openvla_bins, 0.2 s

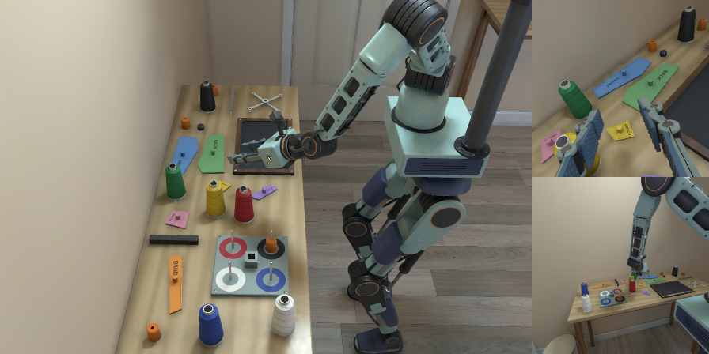R -66 -66 1403, -68 4 73, 60 -55 59, 50. Base. Camera 1057, 1 -74 -67

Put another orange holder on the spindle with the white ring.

110 105 150 122 132 121 93 128 128 128
